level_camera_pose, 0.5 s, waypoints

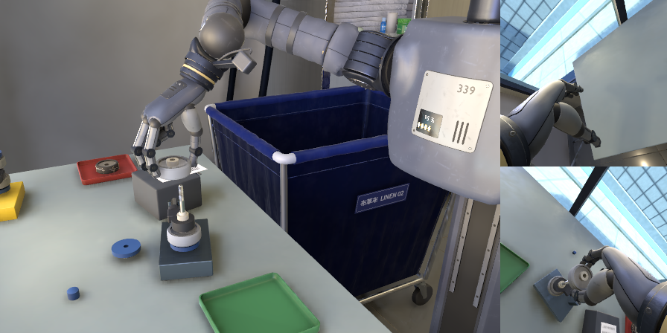R -128 273 658, -1 100 0, -85 0 -53, 52, tips 15 13 124, 24 81 126, 6 81 125, -10 42 56, -22 42 51. L 220 236 212, 0 100 0, 85 0 52, 96, tips 15 12 123, 21 -106 124, 4 -106 125, -13 -107 122, -28 -104 102. Base. Camera 465, 0 39 92, 100 1 0
R468568415499600500415500447052t500500500i500500500m500500500r500500500l500500500 L555559303500600500585500552096t500500500i500500500m500500500r500500500l500500500 B500500500

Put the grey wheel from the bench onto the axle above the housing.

R470572414500600500415500447038t501515498i499493500m500491498r500500501
